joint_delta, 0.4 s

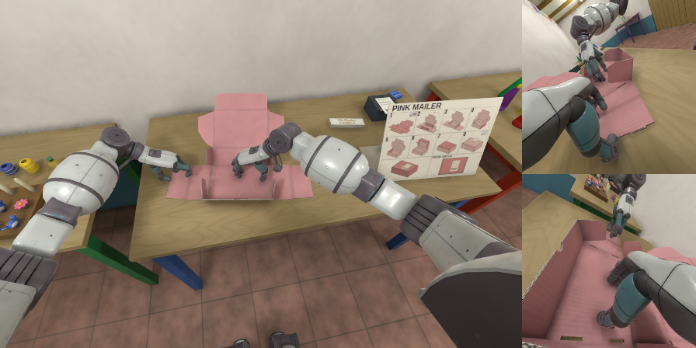R joints 41 33 -50 93 61 -58 -28, 626 -57 803, 1 0 -100, 42 91 0, 71, tips 21 13 153, 30 105 154, 6 103 154. L joints 43 33 -36 66 94 -80 -89, 668 227 796, -1 -22 -98, 7 97 -22, 38, tips 22 -17 141, 23 -97 141, 9 -54 93. Torso joints 562. Base. Head -9 54. Camera 105 -11 1533, 58 -10 -81, -16 -99 0

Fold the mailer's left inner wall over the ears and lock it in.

R496501500495498509492501t500499500i500498501m500500500 L502495519475559480467485t502496499i500501500m500500500 T498 B500500500
